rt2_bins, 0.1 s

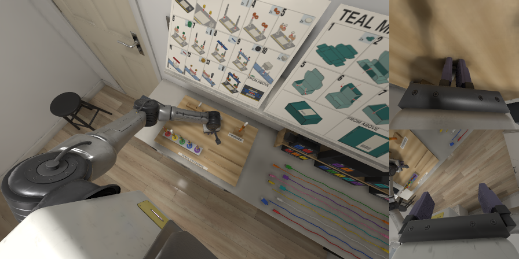R 300 -330 596, 0 0 -100, -39 -92 0, 94. L 495 130 32, 0 0 -100, -70 71 0, 12. Base. Head 37 69. Camera 205 34 813, 29 22 -93, 60 -80 0

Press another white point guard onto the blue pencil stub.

0 128 128 128 128 128 128 0 128 128 128 128 128 128 255 128 128 128 128 128
